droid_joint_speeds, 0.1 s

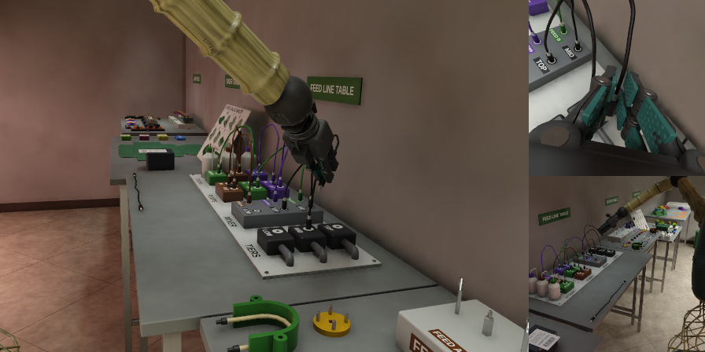R joints 149 51 -4 94 22 -19 -88, 829 -581 193, 70 31 -64, 40 -91 -1, 12. Torso joints 623. Camera 214 -1279 378, 54 82 -22, 84 -54 4

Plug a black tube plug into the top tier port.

[-0.70, 0.26, 0.79, -0.37, 0.25, -0.05, -0.55, 0.91, 0.007]
